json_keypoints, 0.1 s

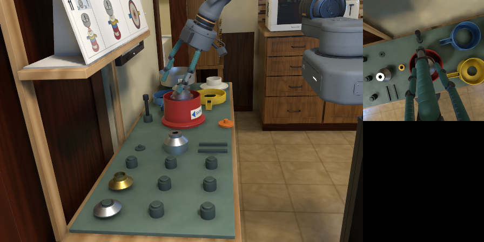R 538 -100 143, 47 0 -88, 44 -87 23, 67. Camera 374 932 434, 14 -92 -38, -99 -12 -6
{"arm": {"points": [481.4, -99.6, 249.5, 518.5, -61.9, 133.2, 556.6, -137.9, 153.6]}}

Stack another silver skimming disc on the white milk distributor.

{"arm": {"points": [480.0, -100.2, 240.6, 519.9, -67.1, 125.9, 553.0, -132.8, 143.4]}}
